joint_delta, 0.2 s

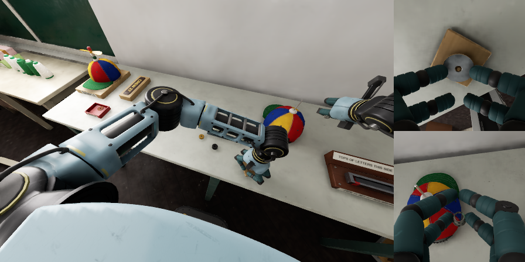R joints 103 74 -102 118 -131 63 -23, 577 -335 208, 75 -14 -65, -19 -98 0, 1, tips 19 -10 129, 19 7 128, -19 15 131, -19 -16 131. L joints 81 -6 -100 84 -98 80 -36, 358 -123 16, 0 0 -100, -61 -79 1, 21, tips 19 18 109, 19 -20 110, -19 -13 106, -19 13 106. Torso joints 672. Base. Head 17 54. Camera 123 19 542, 56 17 -81, 30 -96 0

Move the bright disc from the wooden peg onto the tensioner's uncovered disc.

R500500500501500500500501t500500500i500500500m500492497r500509497 L519507519513517519501485t500494497i500508495m500500500r500500500 B500500500 E500499
